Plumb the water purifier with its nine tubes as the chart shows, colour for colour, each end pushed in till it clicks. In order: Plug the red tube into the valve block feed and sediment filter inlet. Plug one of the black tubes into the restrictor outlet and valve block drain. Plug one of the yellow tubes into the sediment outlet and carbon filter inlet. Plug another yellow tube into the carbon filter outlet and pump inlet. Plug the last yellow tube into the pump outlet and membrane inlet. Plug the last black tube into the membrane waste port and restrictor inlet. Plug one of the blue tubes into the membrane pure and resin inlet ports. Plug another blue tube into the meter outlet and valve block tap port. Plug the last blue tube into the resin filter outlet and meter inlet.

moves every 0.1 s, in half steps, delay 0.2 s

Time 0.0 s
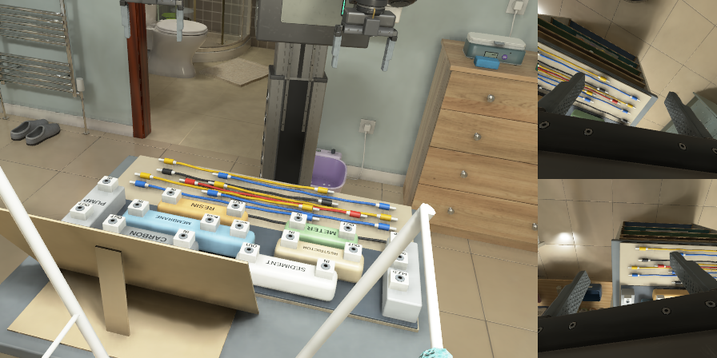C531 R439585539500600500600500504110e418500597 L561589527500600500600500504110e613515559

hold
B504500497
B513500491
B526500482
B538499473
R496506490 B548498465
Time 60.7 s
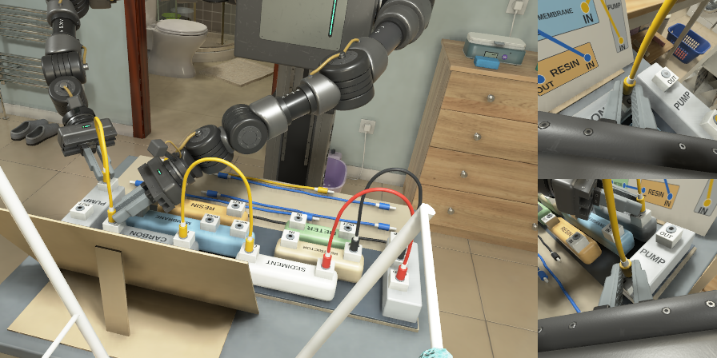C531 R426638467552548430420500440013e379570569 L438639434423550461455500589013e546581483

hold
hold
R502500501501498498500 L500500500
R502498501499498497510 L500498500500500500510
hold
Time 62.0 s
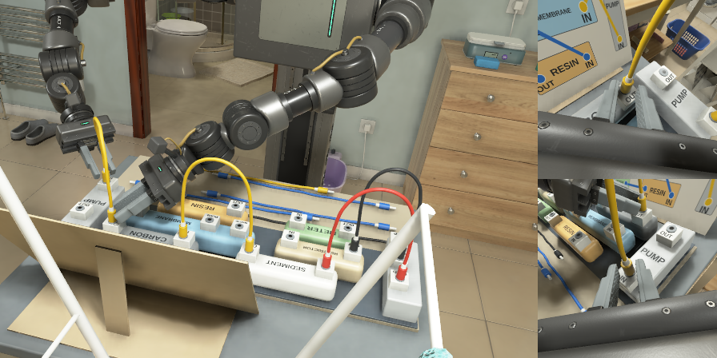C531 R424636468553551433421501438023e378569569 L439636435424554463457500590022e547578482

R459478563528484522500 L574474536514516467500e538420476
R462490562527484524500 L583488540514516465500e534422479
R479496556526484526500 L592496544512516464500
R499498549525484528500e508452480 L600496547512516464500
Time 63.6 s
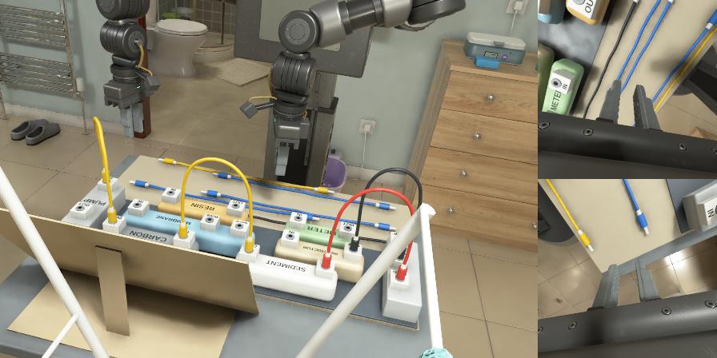C531 R434631504501600499456500410023e392534545 L519631475500600499500501600018e573533472

R551524540514484534500 L583524566498516462500
R550528542514484534500 L580528565498516462500
R541536536511484532500 L565536557496514462500
R534544529509486532500e632534420 L553544545495514464500
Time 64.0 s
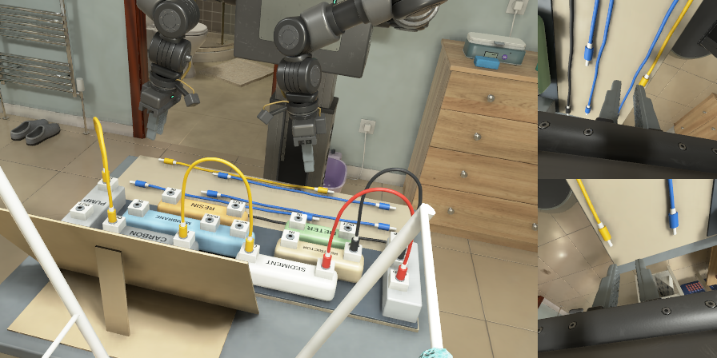C531 R443636513476597508467500406023e411531525 L537636488525597496511501599018e566532475

R518544518508488527500e620530439 L530544527494512472500
R508538507507490520500e587530460 L514540512496510479500
R504522502503496510500 L505524504498506488500
hold
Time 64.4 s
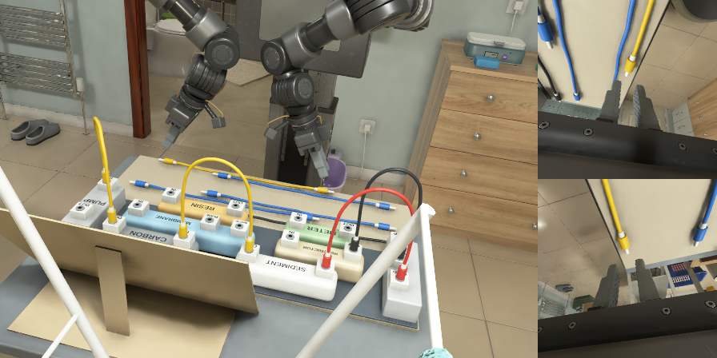C531 R449644518455589511477500403023e438538509 L546645496546588490521501598018e552540479

R499502502500500500500
R500500500
hold
R501502498 L500502500
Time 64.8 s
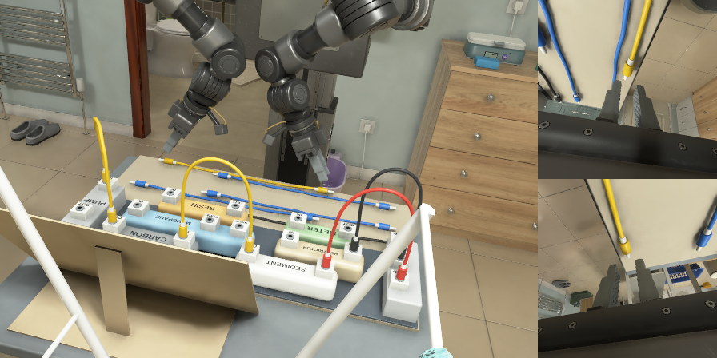C531 R449647519453587511478500402023e443541506 L546647497549586489522500597018e547544480

R498518499499500502500 L500516500
R497534501500500504500 L503532499499500497500
R497538501 L503536499
R498534499501500503500 L503532499
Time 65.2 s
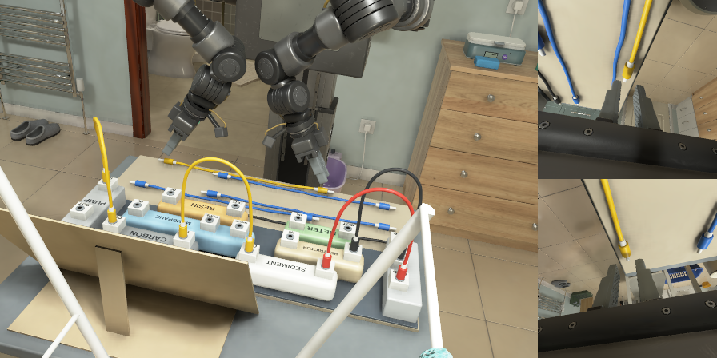C531 R449649518452587511478500403023e443542506 L546649497549587488522500597018e547545480

R500526500 L500526500
R502518501 L500518500
R502508501 L502510501
hold
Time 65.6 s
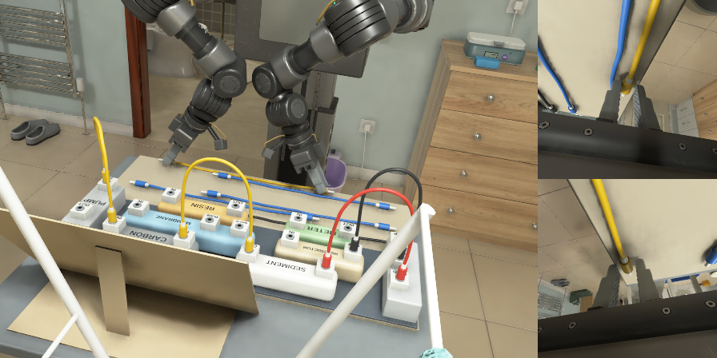C531 R449656518450586512478500403023e445549504 L546656496550586488522500597018e545551480

hold
R500500500500500500477 L500500500500500500481
hold
hold
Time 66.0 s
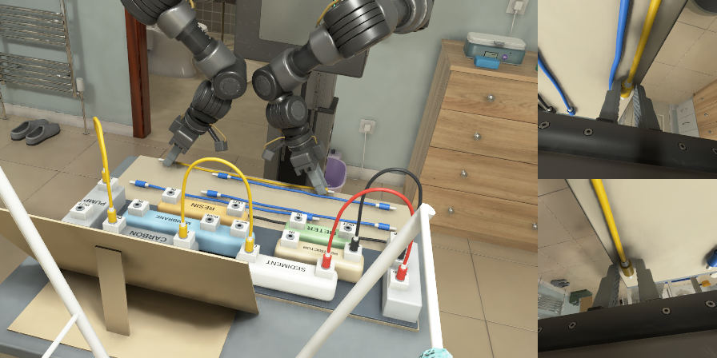C531 R449656518450586511478500402023e446551504 L547657496550586488522500597018e545553480

hold
hold
hold
hold
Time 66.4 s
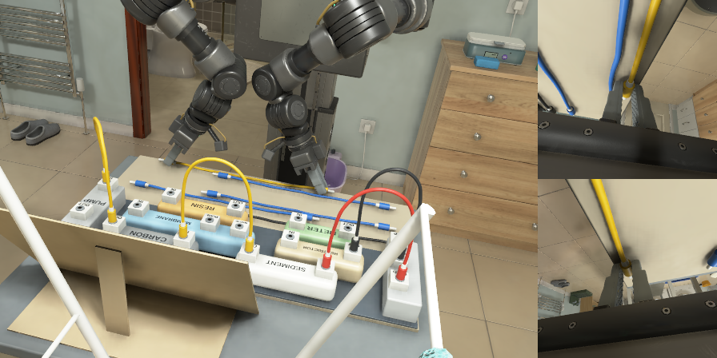C531 R449656518450586511478500403014e446551504 L547656496550586488522500597014e545553480

hold
R507484499497504492500 L493484501503496510500
R512466496494510483500 L488466504505492519500
R521450496492512473500 L481450505506488528500
R524440495492514467500 L476440505506486533500
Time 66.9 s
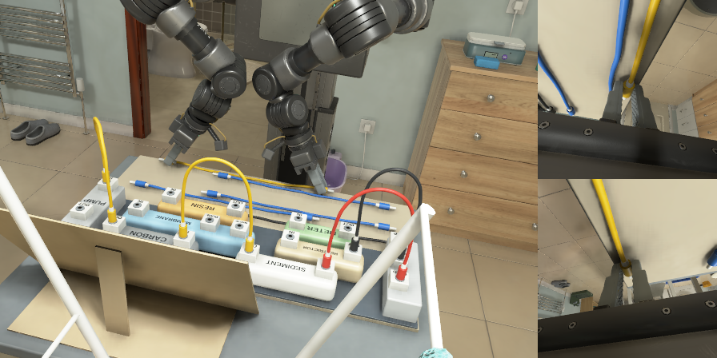C531 R449655518452587511477500403014e444549505 L546655496548587489521500598014e547551480

R524436495490516466500e413430555 L472436504505484535500e580436478
R520438493488516465500e414438562 L470438505505484535500e580442485
R512442487488516467500 L460442499503484536500
R499446482486516466500 L447446492502484538500
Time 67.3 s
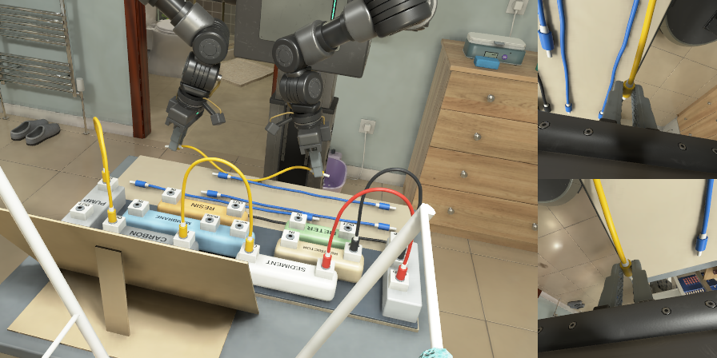C531 R454643517473596509467500406014e428535513 L541643497528596496512501599014e562538474

R483454474486516466500 L431454485500484537500
R466462467485514468500 L413462480501486535500
R450472458484514470500 L397472471499486534500
R442480453485514472500 L391480465498486532500
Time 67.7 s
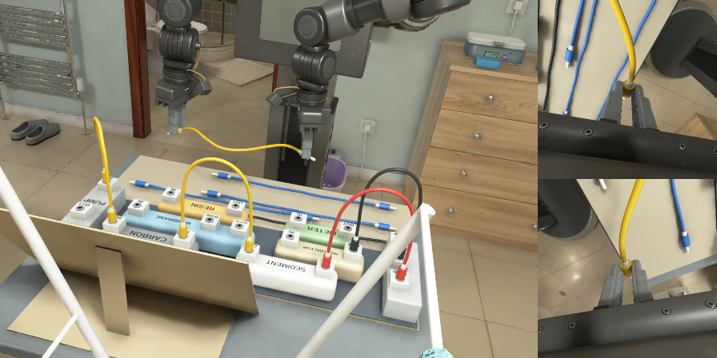C531 R454632513498600500456500410014e407528530 L531632496502600499500501600013e576531472

R438484451485514474500 L388484461496486531500e480512501
R437486453484512476500 L390484462497488529500
R437486453483512478500 L388486461496488531500
R437486453483514478500e466526564 L388486461494488530500
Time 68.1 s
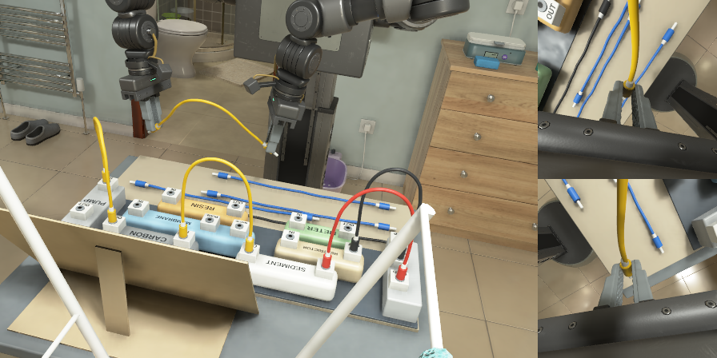C531 R444627505517598490448500415014e389533551 L511627490481598498491500600013e575533472

R435486452483514478500 L388486461492488529500
R435486452481512477500 L390488462493488527500
R436486450481512477500 L388486461492488529500
R437486447480514479500 L391486460492488529500
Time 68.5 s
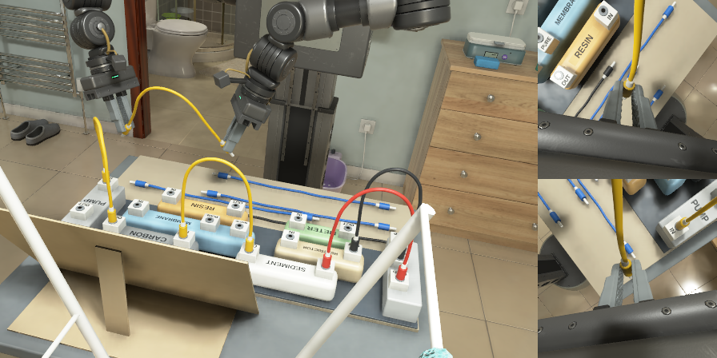C531 R431624495531592476440500420014e381539565 L487624482461592493481500598013e568538472

R439486432479514478500 L397488452490486530500
R444488419479514478500 L405490442489486532500e462540508
R456492402479514478500 L426492433490486530500
R469494390480512481500 L449496428489488528500
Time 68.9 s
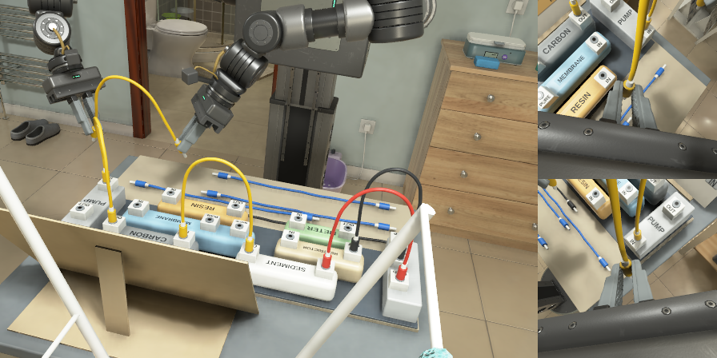C531 R415620481544580459432500427014e378546571 L461620472442580482471500596013e559546474

R484500386481512484500 L468504429489490526500
R502508389480512485500 L480510432490490524500
R532526405480512485500 L488528443489490521500
R553542427482512486500e522558455 L492544460489490521500
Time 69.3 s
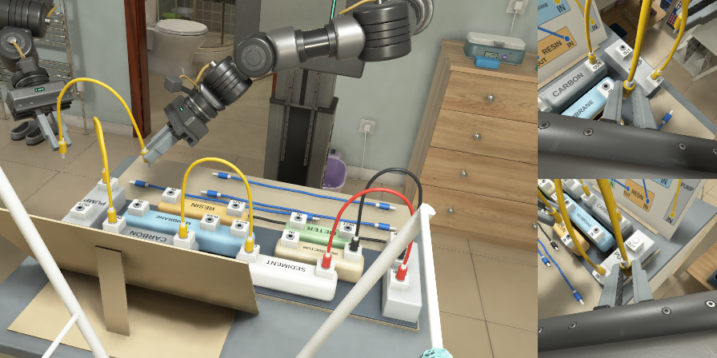C531 R407619459551566444426500433014e381553560 L448619457430565471463500593013e557554474

R557544454486510488500 L496546477491492518500
R549534475489506491500 L498536488493494512500
R531518489 L501520498
hold
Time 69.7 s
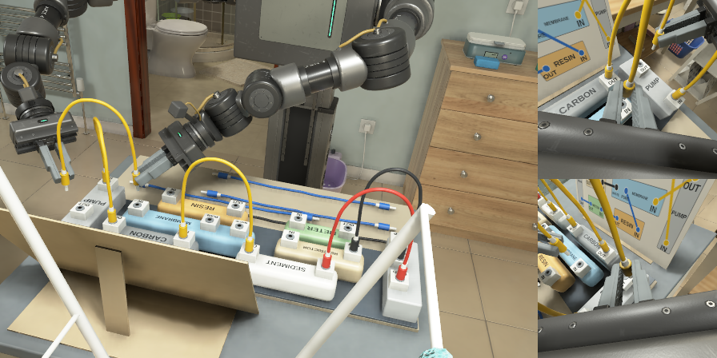C531 R415627443552553433421500439014e386564550 L446627447423552462456500590013e559567474

hold
hold
R506508502 L499508502
R507514505 L498516504
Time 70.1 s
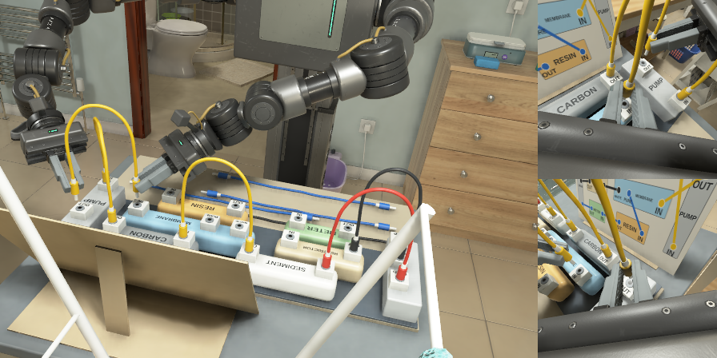C531 R419629441552550431420500440014e387567549 L446629447423549460455501589013e559570474

R507518505 L498520506502500501500
R503518503 L497518503
R504516502501500498500 L498514504
R502512501 L499512502
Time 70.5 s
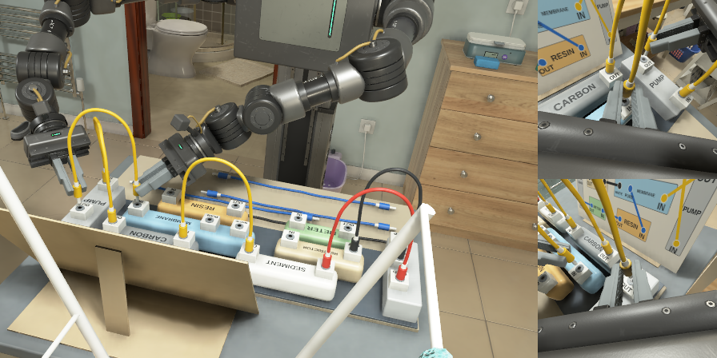C531 R420631442552550431420500440014e387569549 L445632447423550461455500589013e558572475

R500508500 L500510500
R500508500 L500508500
R502510501 L500506500
R502510501 L500506500
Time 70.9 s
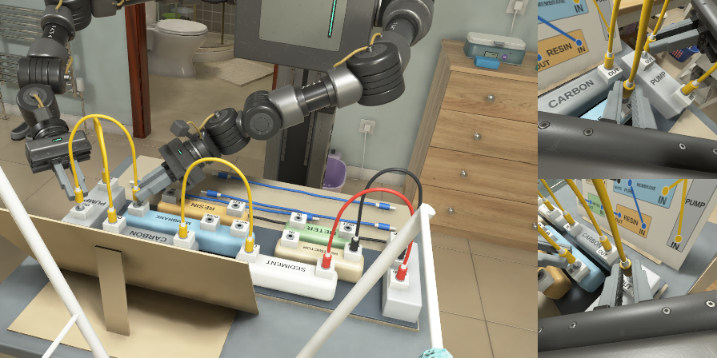C531 R420634442552550431420501440014e387571549 L445635448422550461455500589013e558574475

R502510501502500501500
hold
hold
R502514501 L500516500
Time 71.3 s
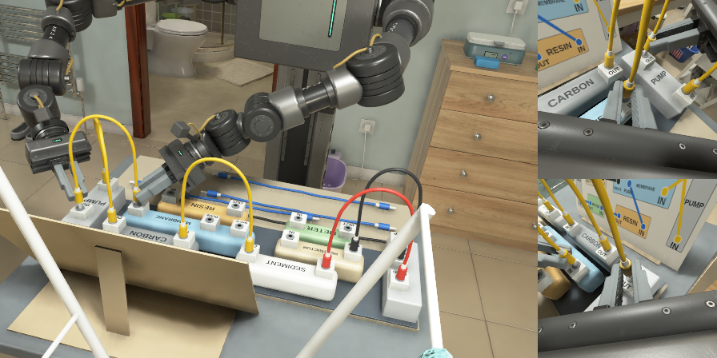C531 R420634442552549430420500440014e387571549 L445635448422549461455500589013e558574475

R502518501 L500526500
R504522502 L500532500502500496500
R504520500 L500530500502500494500
R504524500 L498534499
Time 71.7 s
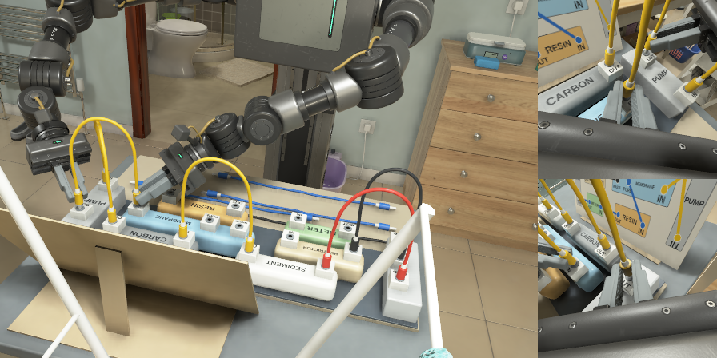C531 R420635442552549430420500440014e387572549 L445637448422548460455500589013e557576476

R504522500504498500500 L498536499
R504526500 L500528500505502493500
R504530500508498501500
R504534500
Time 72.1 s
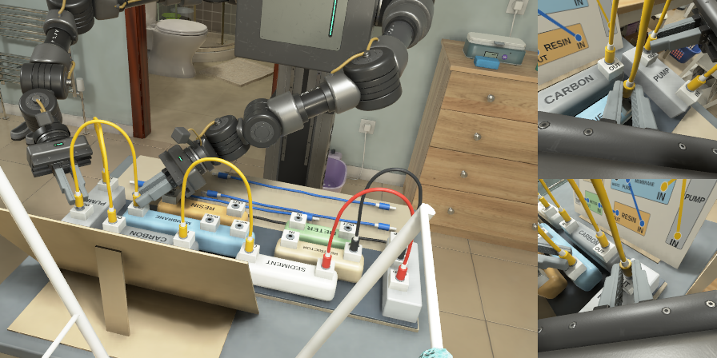C531 R420636442551549429419499441014e388573549 L445638448422548460454500589013e557577476

R504536500 L500526500
R504534500 L500520500502502494500
L500514500
L500510500503502497500
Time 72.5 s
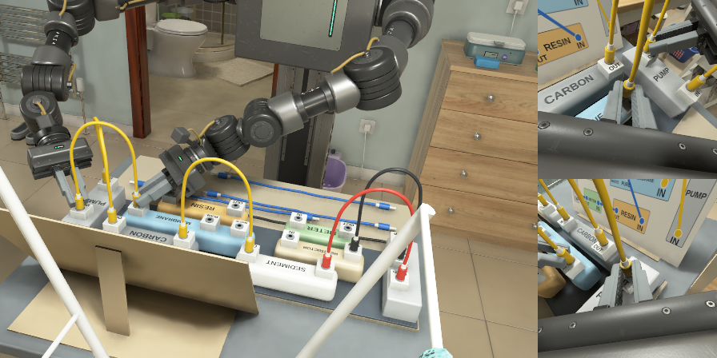C531 R420638442551549430419499441014e388574548 L445638448422549460454500589013e557577476

R504526502 L500508500
R504520502 L500506500
R504514502
R504510502504500500500 L500506500501500498500
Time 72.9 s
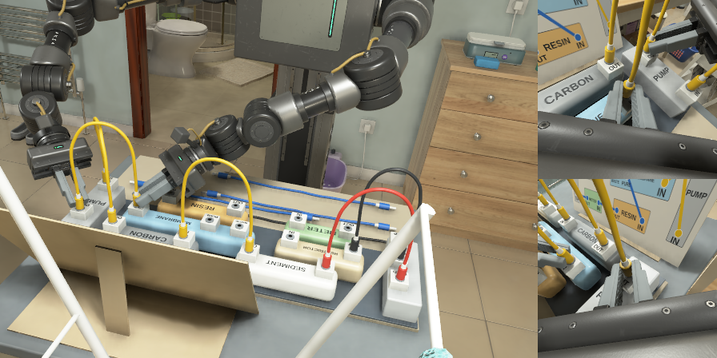C531 R420638442552549430420499440014e388574548 L445638448422549461455500589013e557577476

R504506502
R504506502502498501500
hold
hold
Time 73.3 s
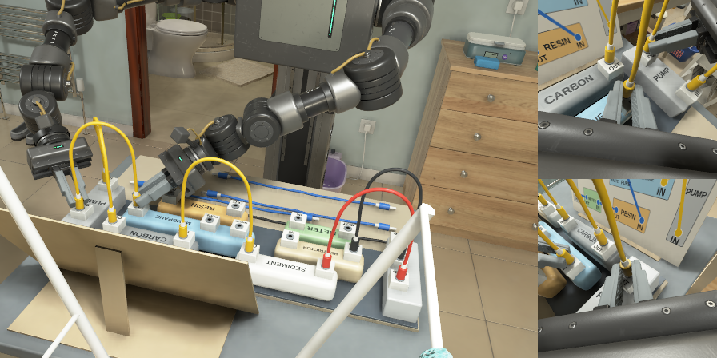C531 R420638442551550430419500441014e388573548 L445638448422549461455500589013e557577476

R504502502501500498500 L500502500
R504500502501500498510 L500500500500500500510
R504498502
R504498502500498500500
hold
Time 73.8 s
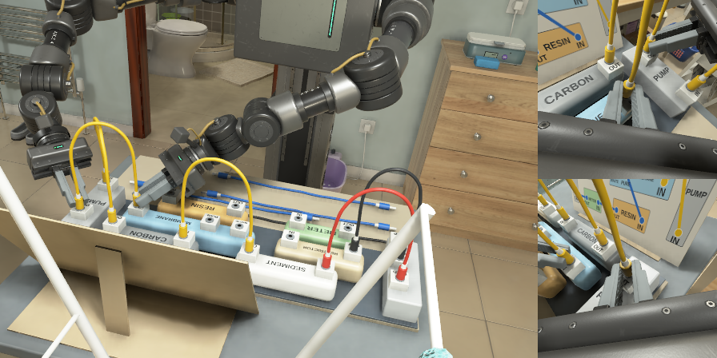C531 R420638442551550430419500441014e388573549 L445638448422549461455500589013e557577476

hold
hold
R490480515 L519480508e518476488
R480458529 L534456516
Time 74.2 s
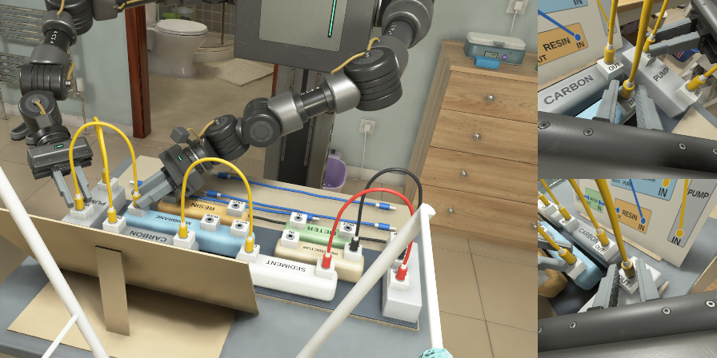C531 R420638442552550431420500440024e388573549 L445638448422549461455500589023e557577476

R478428532 L536428519
R485406526 L528406516
R490394515 L516392509
R495392507 L507390503
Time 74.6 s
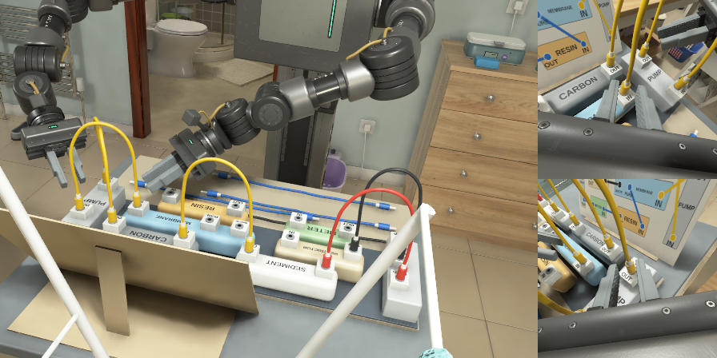C531 R416627447552550430420500440024e384568555 L451627451422549460455500589023e563569472

R497392503e493440517 L504392502e511416500
R498390504e495438517 L508390501
R506392507504498502500 L518392503502502496500
R516400509507496505500 L533398503505504493500
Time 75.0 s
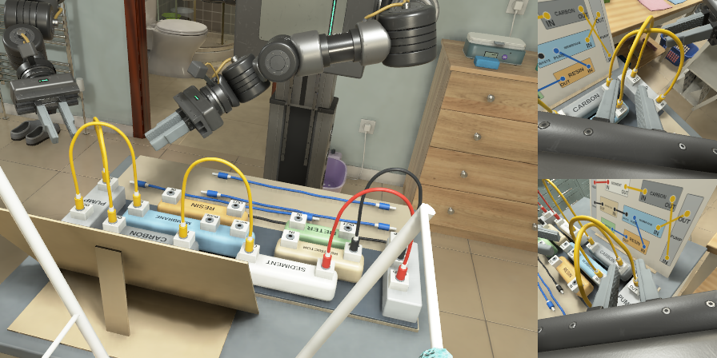C531 R415604449552550430420500440024e381555561 L453604451422549460455500589023e567553471

R530416510510494508500 L556416499507506488500
R545434512513492512500 L579434496509508482500
R555462514516492515500 L597462494509512478500
R561480514519490516500 L606480493510512476500
